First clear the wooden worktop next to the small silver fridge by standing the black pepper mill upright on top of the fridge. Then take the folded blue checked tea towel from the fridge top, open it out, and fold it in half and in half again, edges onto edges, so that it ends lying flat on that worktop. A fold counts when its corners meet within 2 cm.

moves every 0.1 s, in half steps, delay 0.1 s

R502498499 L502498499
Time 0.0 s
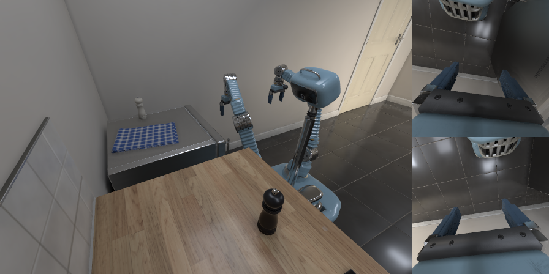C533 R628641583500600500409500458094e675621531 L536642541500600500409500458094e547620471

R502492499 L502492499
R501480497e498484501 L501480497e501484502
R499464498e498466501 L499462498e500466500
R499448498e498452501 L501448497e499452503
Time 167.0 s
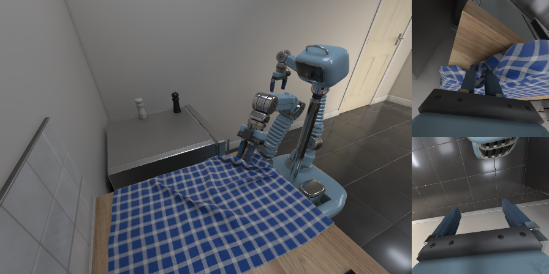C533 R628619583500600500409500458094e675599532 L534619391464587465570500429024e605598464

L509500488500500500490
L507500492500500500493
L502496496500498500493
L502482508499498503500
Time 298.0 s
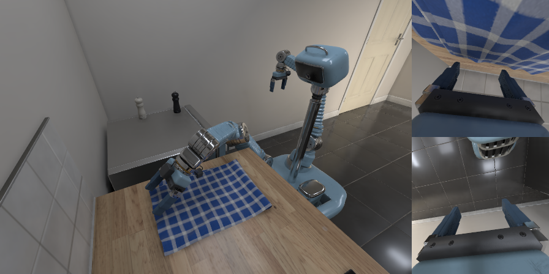C533 R628618583500600500409500458094e674599532 L457614342430563465545500411090e532610426

L498520501
hold
L501508502
L501508509503502498500
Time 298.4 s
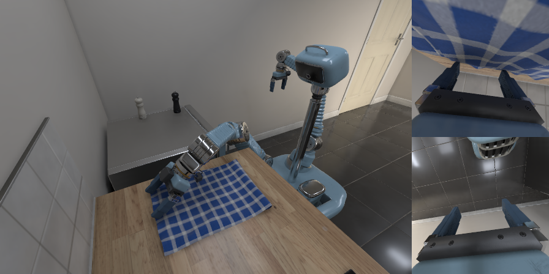C533 R628618583500600500409500458094e675599532 L456617342429562467542500409090e533609427

L503508521503506498500
L504506530503508498500
L503506533502510499500
L505506532503508498500
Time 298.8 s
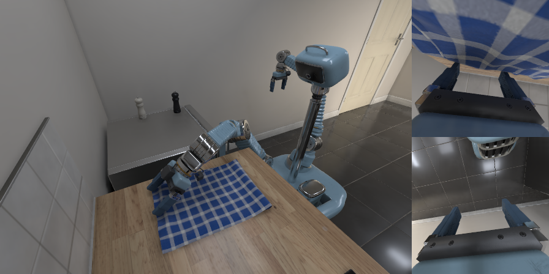C533 R628618583500600500409500458094e675599532 L457617345428562469540500408090e534608430

L505508529503508498500
L504508519
hold
hold
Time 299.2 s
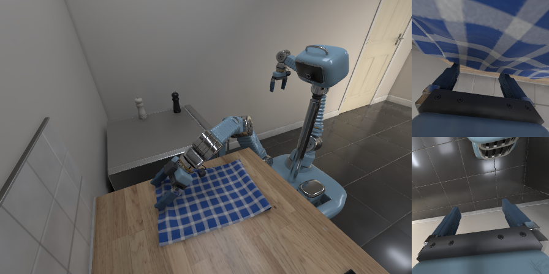C533 R628618583500600500409500458094e674599532 L458617350427562472536500407090e537605433

hold
L508506502
L517506506502500496500
L526506506
L528506505502500496500
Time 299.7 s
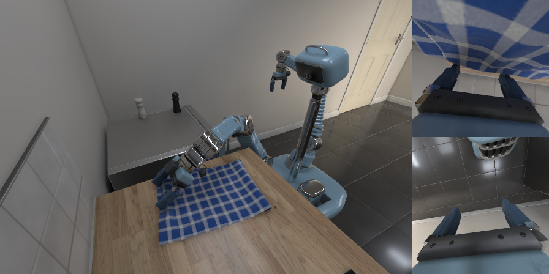C533 R628618583500600500409500458094e675599532 L459617351427562472535500406090e539604434

L527506503
L525506504504500495500
L517506502
hold
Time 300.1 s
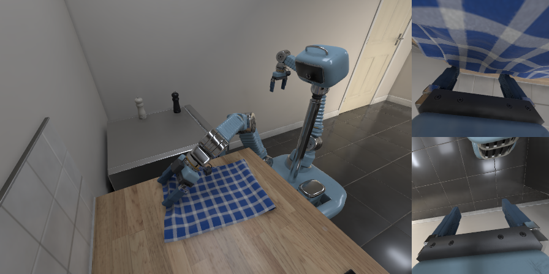C533 R628618583500600500409500458094e674599532 L463617352427563473535500406090e542602436

hold
L508490498501498497500
L517472497502494496500
L541450499503488494500
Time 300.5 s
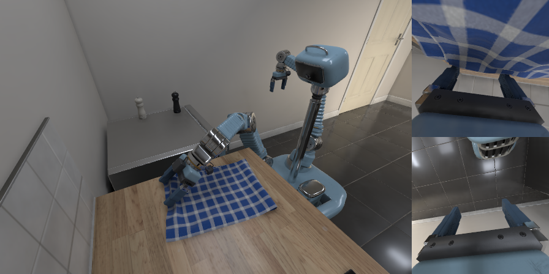C533 R628618583500600500409500458094e674599532 L464617352429564473535500406090e542602436

L567442500505480493500
L594454503507478489500
L610474503508478486500
L615494503509482483500
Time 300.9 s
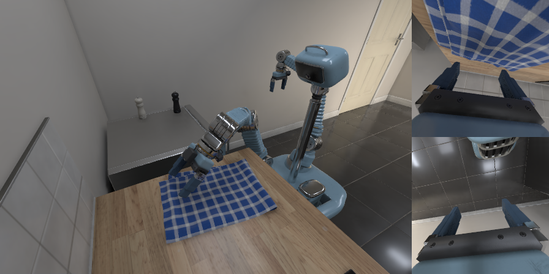C533 R628618583500600500409500458094e674599532 L478608353436570467547501412090e545600437

L615506503509484483500
L606518503510488485500
L589526502509490488500e523490524
L558532501e516494520
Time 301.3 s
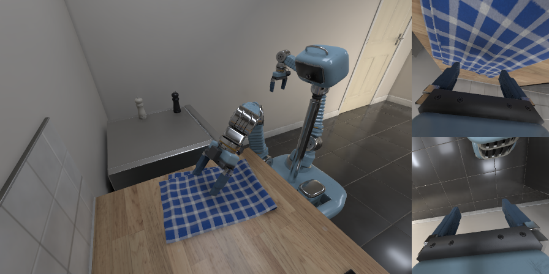C533 R628618583500600500409500458094e674599532 L499610353447577465555501417090e553597442

L531534501e514494520
L513534502501500497500
L510528501
L504518500
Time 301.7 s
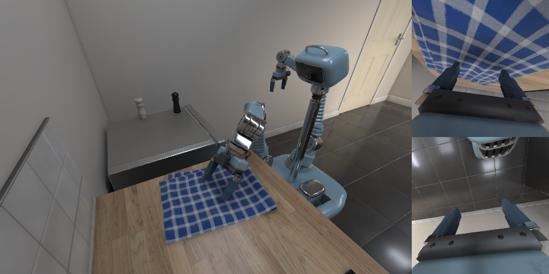C533 R628618583500600500409500458094e674599532 L505617354449579466557500418090e556595446

L506506499500498500500
L516504495502494499500
L531504494503486498500
L549504488504478495500
